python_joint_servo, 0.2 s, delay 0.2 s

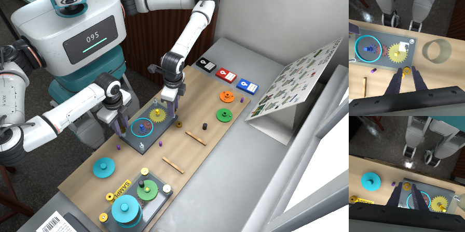R joints 92 31 -96 125 -91 85 82, 324 -85 76, 0 0 -100, -20 98 0, 33. L joints 101 34 -106 111 -85 78 -81, 407 119 76, 0 0 -100, -39 92 0, 33. Torso joints 307. Base. Camera 820 -324 909, -38 42 -82, 73 68 0
right.servo_j([1.608, 0.546, -1.670, 2.187, -1.588, 1.485, 1.436])
right.gripper.move(0.033)
left.servo_j([1.765, 0.587, -1.853, 1.942, -1.484, 1.354, -1.417])
left.gripper.move(0.033)
torso.move(0.307)
base.move(0.000, 0.000, 0.000)

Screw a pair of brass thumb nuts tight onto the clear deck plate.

right.servo_j([1.624, 0.540, -1.691, 2.185, -1.585, 1.471, 0.537])
left.servo_j([1.780, 0.587, -1.877, 1.941, -1.472, 1.330, -0.523])
torso.move(0.308)
